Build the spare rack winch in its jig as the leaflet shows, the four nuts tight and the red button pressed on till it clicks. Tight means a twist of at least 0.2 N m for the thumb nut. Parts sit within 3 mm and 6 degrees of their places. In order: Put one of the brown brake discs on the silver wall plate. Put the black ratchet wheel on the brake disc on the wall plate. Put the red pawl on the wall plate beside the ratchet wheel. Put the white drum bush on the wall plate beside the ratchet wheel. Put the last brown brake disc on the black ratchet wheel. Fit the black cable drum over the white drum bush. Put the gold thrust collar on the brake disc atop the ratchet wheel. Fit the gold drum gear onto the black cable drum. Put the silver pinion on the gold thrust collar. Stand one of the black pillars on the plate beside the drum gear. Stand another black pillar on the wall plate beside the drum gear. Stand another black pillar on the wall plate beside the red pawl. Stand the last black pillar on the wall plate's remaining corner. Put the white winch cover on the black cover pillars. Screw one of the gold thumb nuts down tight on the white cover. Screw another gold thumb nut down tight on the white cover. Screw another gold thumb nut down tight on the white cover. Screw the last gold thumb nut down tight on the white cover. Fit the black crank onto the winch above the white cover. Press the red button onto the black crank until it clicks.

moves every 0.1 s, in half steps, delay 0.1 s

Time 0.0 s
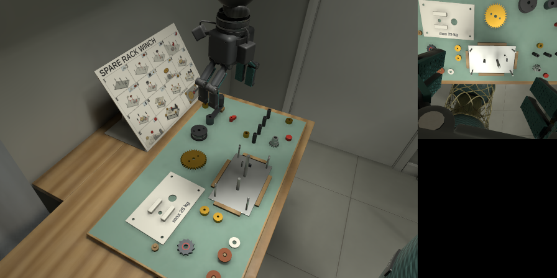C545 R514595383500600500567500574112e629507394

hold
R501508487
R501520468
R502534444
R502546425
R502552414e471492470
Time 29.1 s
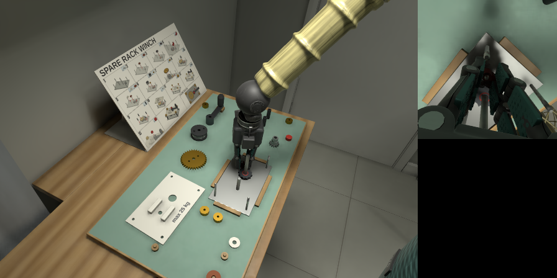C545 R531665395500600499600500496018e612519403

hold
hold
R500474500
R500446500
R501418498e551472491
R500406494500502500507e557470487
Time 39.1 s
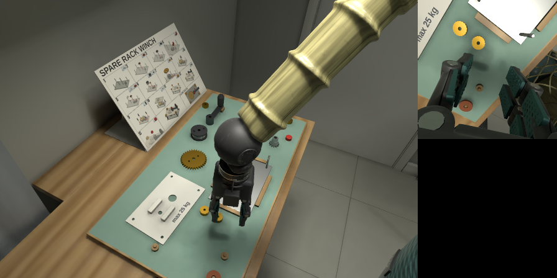C545 R517651338501600500599499488051e596507364

R474526407497488501504e449518450
R475524411497490501500e453518452
R477524421500490500500e456520460
R486526446e464524487
R492526473499496502500e473524512
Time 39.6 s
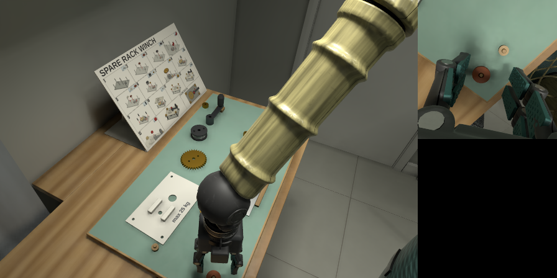C545 R510658313501600501600499499059e582512350

R498516490497498501500
R501504498
hold
hold
hold
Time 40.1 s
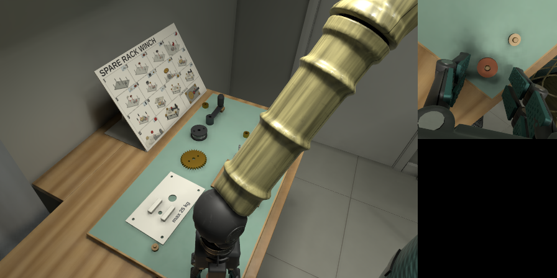C545 R509661309500600500600500501059e579516352

hold
R500500500
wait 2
R500516504500500500486
R500530506e483518510
R498528504e483518515
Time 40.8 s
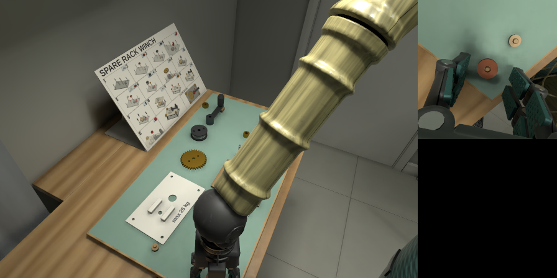C545 R509663310500600500600500501057e578516352

R499518502e490510504
R502508501
hold
hold
R500500500500500500478
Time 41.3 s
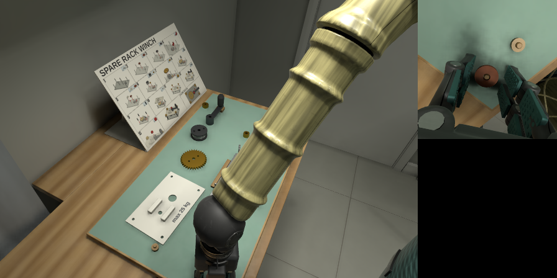C545 R509667310500600500600500501045e575519353

hold
hold
hold
hold
hold
hold
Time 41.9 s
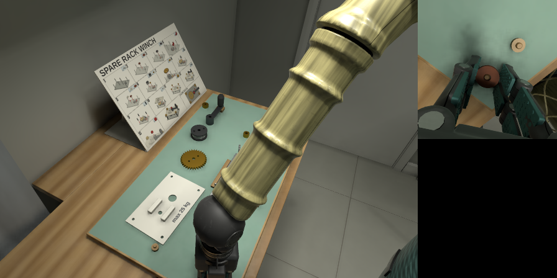C545 R509667310500600500600500501031e575519353

R500500500500500500490
hold
hold
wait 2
R500476500
R501454507
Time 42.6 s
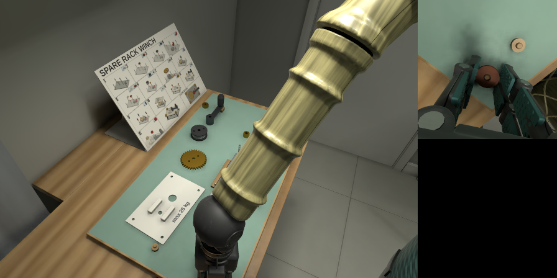C545 R509667310500600500600500501031e575519353

R511448535e543476538
R523452564e553478559
R527462585e557480570
R530472593e556486567
R529474595501498498500e557490565
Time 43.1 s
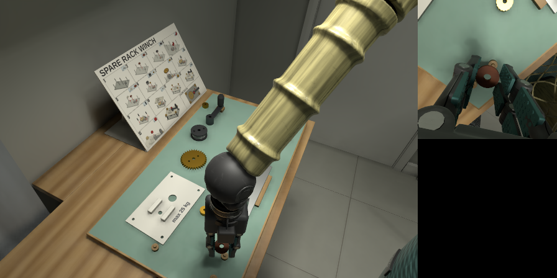C545 R514654326500600499600500501031e588513365

R531476596e560492564
R531476596e560492563
R532474598502498501500e564494560
R530474598e566498559
R531474596e565502556
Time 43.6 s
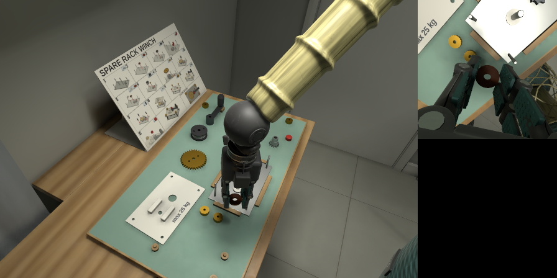C545 R522648350500600499600500502031e605511384

R530476598e565504551
R530478598e562506548
R528486592503498499500e557510546
R527494585e546512539
R518506560
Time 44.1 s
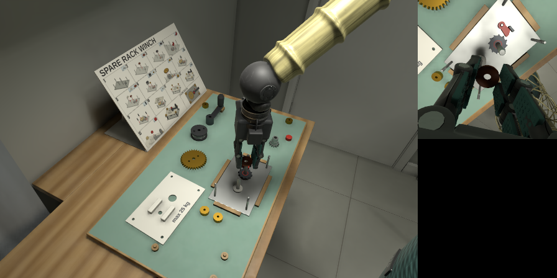C545 R531642379499600499600501504031e623513400

R509512534
R503510514
hold
R500500500
hold
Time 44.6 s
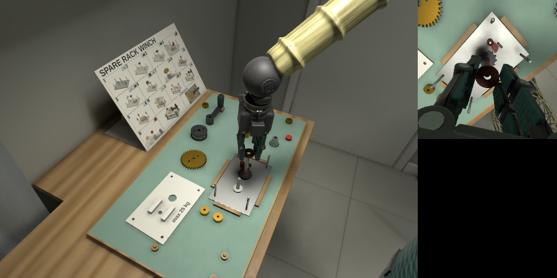C545 R533644386500600500600500504031e627514404

hold
R501502498499500502500
R501506498500500504500
R500508500500500504500
R498508499
R500508500
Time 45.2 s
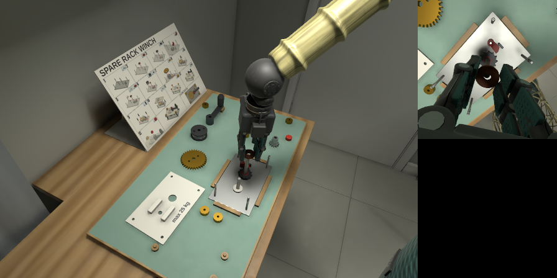C545 R533645386498600500600502504031e627514404

R500508500
hold
hold
hold
R500518500
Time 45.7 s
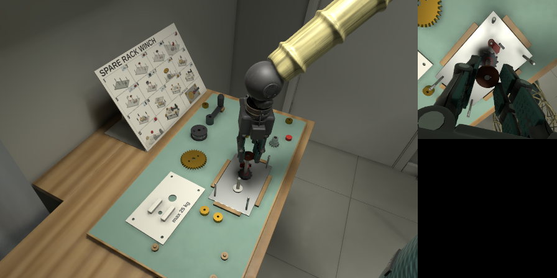C545 R533647386497600500600503504031e626515404

R500536500e480512507
R500550500e475516509
R500554500e468516504
R501550498e467514501
R501546498e468512499
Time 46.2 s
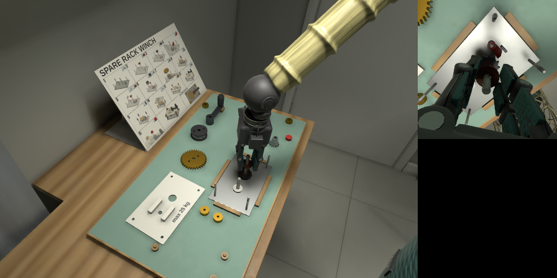C545 R533657386497600499600503503031e620518405

R500534500e477508499
R500520500e485506500
R500510500
hold
hold
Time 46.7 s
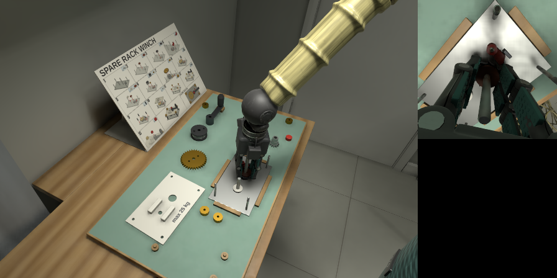C545 R533665386497600500600503503031e614520405

hold
R500500500499500502510
R500500500500500500508
hold
hold
